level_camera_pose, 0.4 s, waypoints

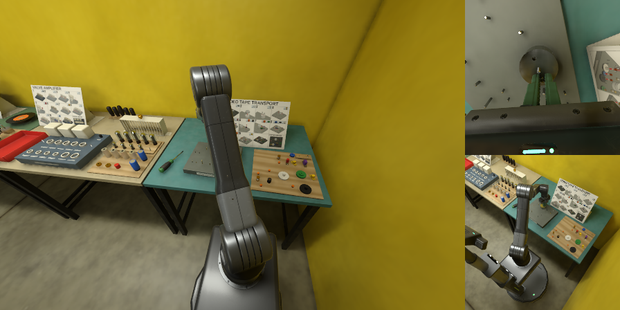R -85 603 725, 0 100 1, 41 0 91, 8. Base. Head 8 43. Camera 1529, 0 69 72, 100 0 0
R479651431500600501541500591008 B500500500 E500500

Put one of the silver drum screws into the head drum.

R479651431500600500572500569000
